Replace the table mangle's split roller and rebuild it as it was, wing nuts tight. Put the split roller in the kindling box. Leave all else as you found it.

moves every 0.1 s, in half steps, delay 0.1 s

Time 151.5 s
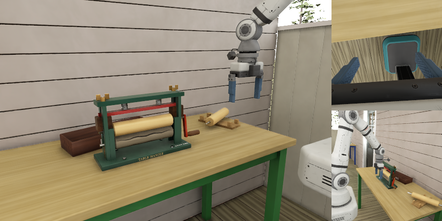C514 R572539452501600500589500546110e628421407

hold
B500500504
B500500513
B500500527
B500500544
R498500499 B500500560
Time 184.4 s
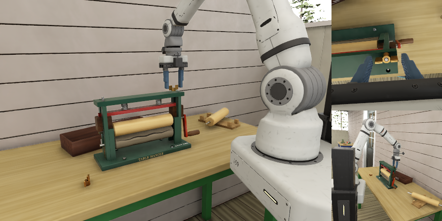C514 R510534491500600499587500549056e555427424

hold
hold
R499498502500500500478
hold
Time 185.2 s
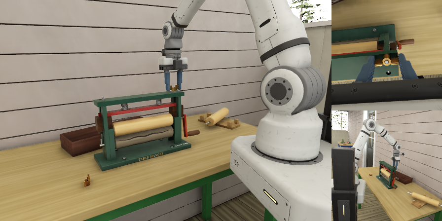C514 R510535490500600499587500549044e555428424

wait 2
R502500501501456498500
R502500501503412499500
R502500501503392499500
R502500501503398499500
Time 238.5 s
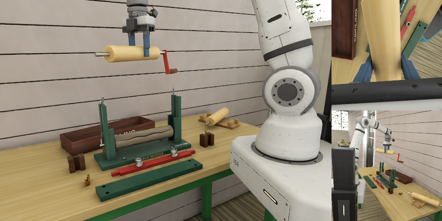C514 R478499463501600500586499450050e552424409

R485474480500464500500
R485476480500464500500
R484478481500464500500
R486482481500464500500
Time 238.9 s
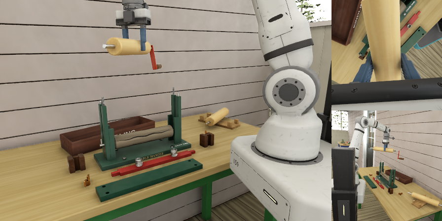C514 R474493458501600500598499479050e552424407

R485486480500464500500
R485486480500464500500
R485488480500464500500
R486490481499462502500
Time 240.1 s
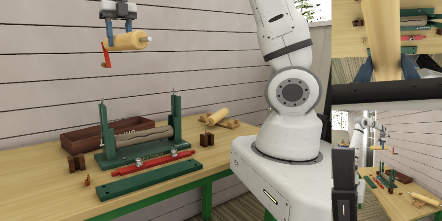C514 R464491446501600500583500556050e548424405

R486500481502462501500
R486502478500462500500
R485502480500464500500
R484504481500464500500
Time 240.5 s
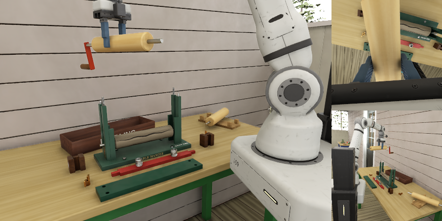C514 R461492442500600500563500577050e546425404

R486504481500464500500
R486506478500462500500
R485506480500462500500
R485508480500464500500
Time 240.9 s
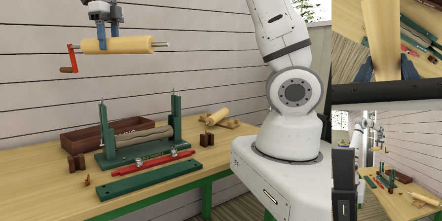C514 R457494437500600500536500593050e544425403

R485508480500464500500
R486508481500462500500
R485508483500462500500
R485510480500464500500
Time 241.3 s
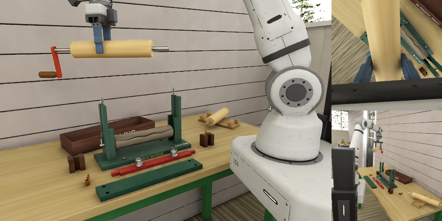C514 R454497433500600500508500600050e542426402

R485512480501464498500
R486512481501464498500
R485512480500464500500
R485512480500462500500
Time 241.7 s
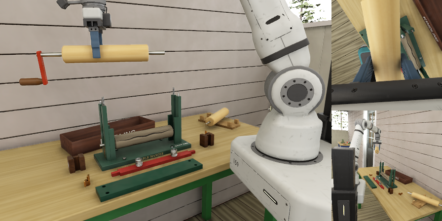C514 R450500429500600500480500598050e539427402

R486514481500462500500
R486514481500464500500
R485516480500464500500
R485516480500464500500
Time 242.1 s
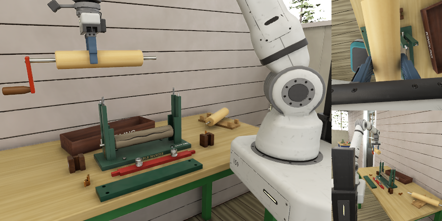C514 R447504425500600500457500590050e537428401

R485518480500464500500
R486518481500462500500
R486518481502462501500
R484518481502464501500
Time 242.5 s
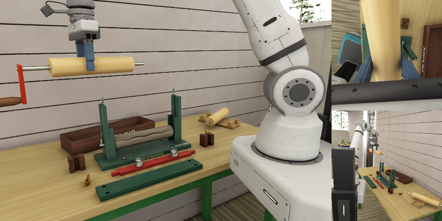C514 R444509421500600500433500574050e533430400

R485520480500464500500
R485520480500464500500
R486520481500464500500
R486522481500464500500
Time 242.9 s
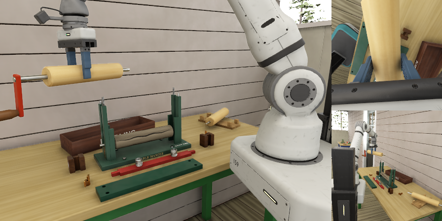C514 R440514417500600500415500553050e530431399

R485524480500462500500
R484524481502462501500
R485524483502464501500
R486528481500464500500
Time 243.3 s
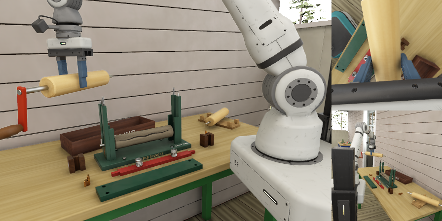C514 R437520413500600500404500527050e526434398

R485528480500464500500
R485528480500464500500
R486530481502464501500
R486532481502464501500
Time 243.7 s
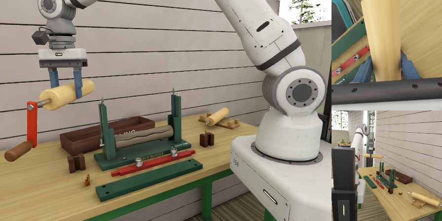C514 R433527408500600500400500499050e521436397

R486530481500466500500
R491516489500478500500
hold
hold
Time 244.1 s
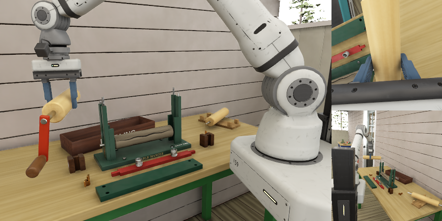C514 R431533405500600500402500479050e517439396

hold
R500496500
hold
R498506496500490500500
R492522487500476500500
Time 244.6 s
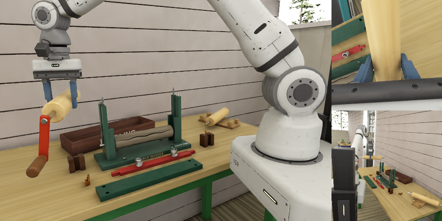C514 R431533405500600500402500479050e517439396

R486534481500466500500
R485540480502464501500
R486542481502464501500
R486544481499464502500
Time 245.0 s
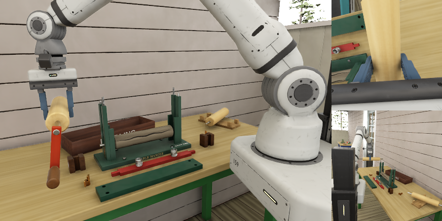C514 R428540402500600500409500458050e513442395

R484548481500464500500
R484552481500464500500
R485556480500464500500
R485560480501464503500
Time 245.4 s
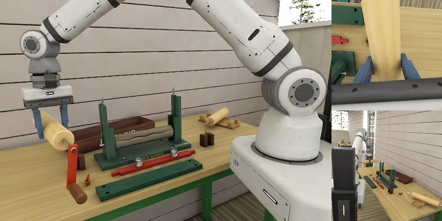C514 R425551398500600500424500435050e507448394

R485570483501464503500
R485582483500464500500
R487592484500468500500
R490598486500476500500
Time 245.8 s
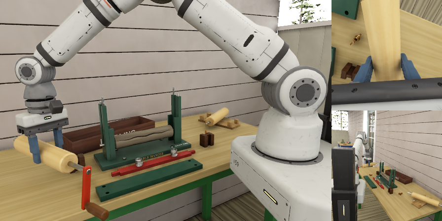C514 R421567394500600500445500416050e499457392

R494590491500484500500
R496574495499492502500
R498552499501496503500
R502530501
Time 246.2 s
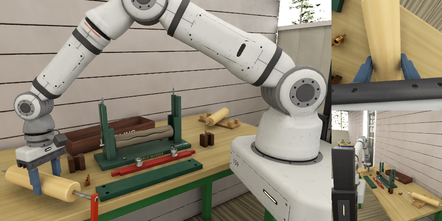C514 R420587392500600499457500410050e491468391

R502512501500500500500
hold
hold
R502502501500500500516
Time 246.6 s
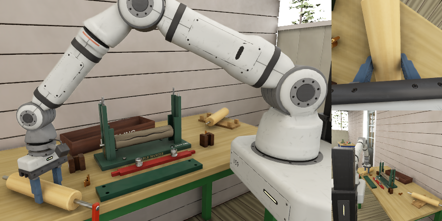C514 R420592392500600500458500409050e490471391

hold
hold
hold
hold
hold
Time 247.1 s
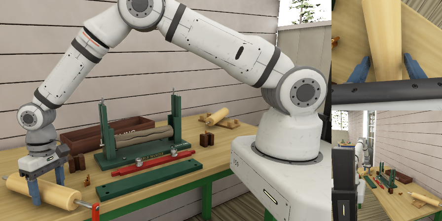C514 R420592392500600500458500409066e490471391

hold
hold
hold
hold
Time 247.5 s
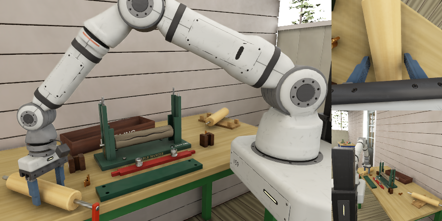C514 R420592392500600500458500409066e490471391

hold
hold
R500484500
R500466500500502500500
R502438501500512500500
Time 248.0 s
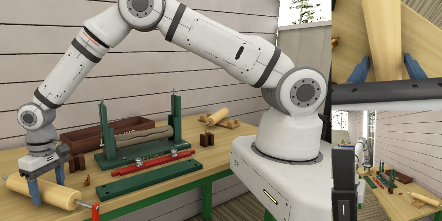C514 R420591392500600500458500409066e490470391

R505420503500522500500
R510408510500532500500
R515406517498538499500
R519406525498538499500
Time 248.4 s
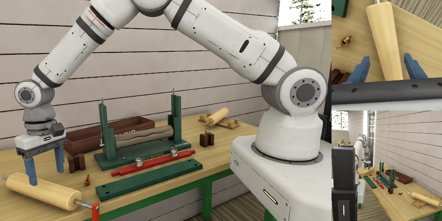C514 R421576393499600500445500417066e496461391

R524410529500538500500
R529416535501538498500
R534420543501540498500
R537424549500540500500
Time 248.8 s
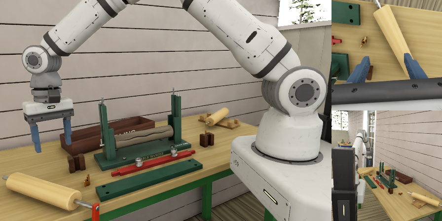C514 R426556399499600500423499436066e506449394

R540428552500538500500
R545434555498538499500
R547440559499538497500
R549446563501538498500
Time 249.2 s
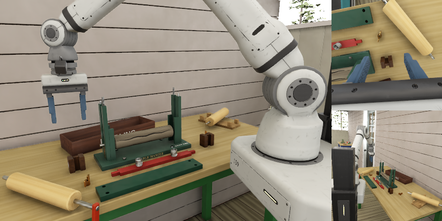C514 R434541410499600500408499461066e517440398

R551452567500538500500
R555458569500538500500
R555464572500540500500
R557474573501540498500
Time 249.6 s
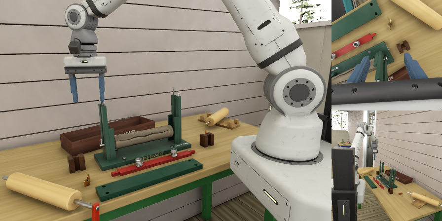C514 R445530424499600500401499489066e528433403

R557482576501538498500
R559492577500538500500
R558502574500538500500
R558516574501538498500
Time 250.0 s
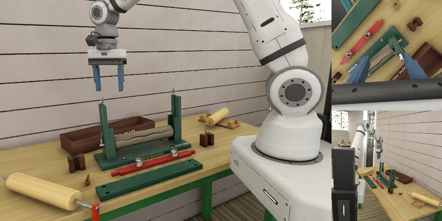C514 R459526442499600500402499522066e538429408

R555530572501538498500
R550544568500538500500
R546556561500538500500
R540570552500540500500
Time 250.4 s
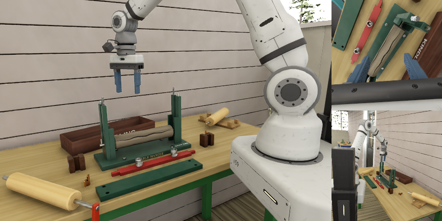C514 R469532455499600500411499545066e540429413

R532578541501540498500
R526586533501538498500
R519590525500538500500
R512590518500538500500
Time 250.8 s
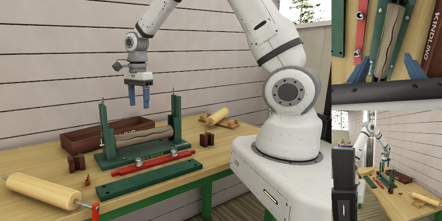C514 R477548464500600500427500569066e537433420

R508586510500536500500
R504566505500526500500
R501544503502516501500
R500520500502508501500
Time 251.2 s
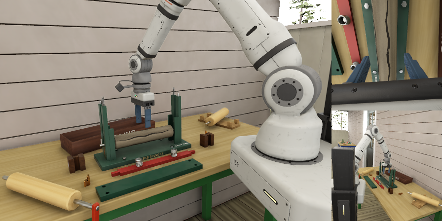C514 R479567467500600500448500585066e529440428

hold
hold
hold
R500510500
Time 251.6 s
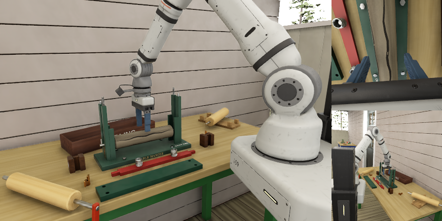C514 R479569467500600500450499587066e529441428

R500522500
R502538501
R500546500
R500542500
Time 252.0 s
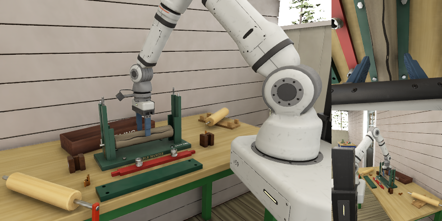C514 R479575467500600500450500586066e527443430

R500528500
R500514500
hold
hold
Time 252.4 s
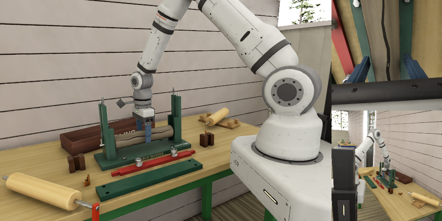C514 R479580467500600500450499586066e523446432

R500500500500500500474
hold
hold
hold
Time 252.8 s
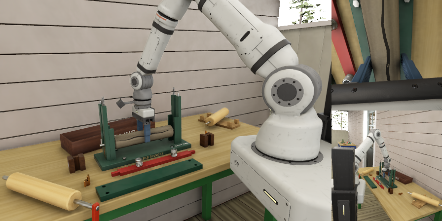C514 R479580467500600500450499586051e523446432

hold
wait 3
R500486500
R500468500
R502442501
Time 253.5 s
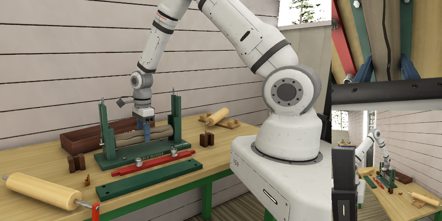C514 R479579467500600500450500587050e524446432

R502418501
R500408500
R501408498
R501410498
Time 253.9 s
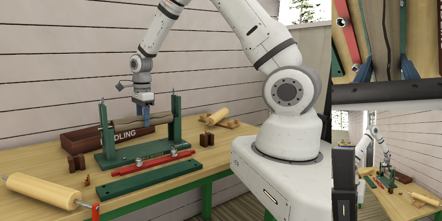C514 R479562467500600500450499586050e531439427

R500410500
R500410500
R500410500
R496406502
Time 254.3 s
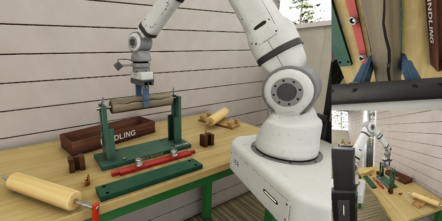C514 R479541467500600501450499587050e541430419

R490406508
R474422524500496500500
R457448538500494500500
R439492553500492500500
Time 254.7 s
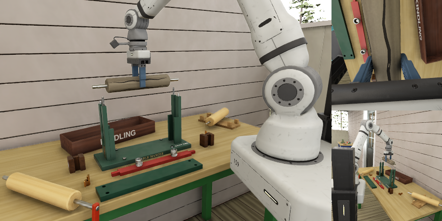C514 R474525472500600500448499585050e542430418

R432528560500492500500
R432554560500492500500
R434564557500492500500
R439568553502492501500
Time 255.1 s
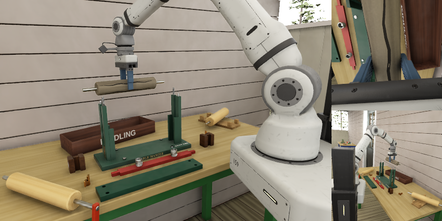C514 R459535484501600500443501582050e528442430

R442572552502492501500
R443576551502492501500
R444578549501492503500
R447580546501494503500
